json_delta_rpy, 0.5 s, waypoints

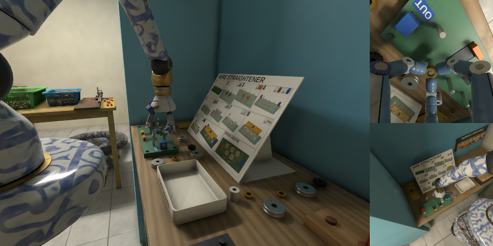R 417 259 45, 1 1 -100, -34 94 0, 16, tips 0 -17 131, 13 7 132, -13 7 131. Base. Camera 281 -360 280, 32 90 -29, 94 -33 1

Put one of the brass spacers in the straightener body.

{"arm": {"position": {"x": 0.0, "y": 0.3, "z": -27.7}, "rotation": {"roll": 0.0, "pitch": 0.1, "yaw": 0.0}, "grip": 0.10, "index": {"index_x": 0.1, "index_y": -0.5, "index_z": 0.1}, "middle": {"middle_x": 0.0, "middle_y": 0.0, "middle_z": 0.1}}, "base": {"forward": 0.2, "left": -0.4, "turn_left": 0.0}}
